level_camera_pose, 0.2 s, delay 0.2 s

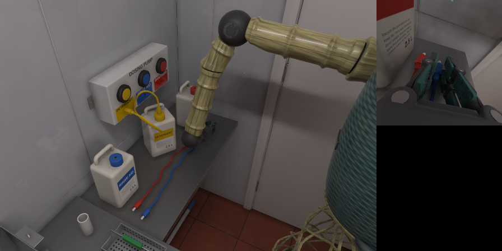R 114 867 1072, 44 38 81, 88 0 -48, 17. Camera 898, 0 63 78, 100 0 0
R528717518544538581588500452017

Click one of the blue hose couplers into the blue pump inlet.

R522694510534544583594490467000
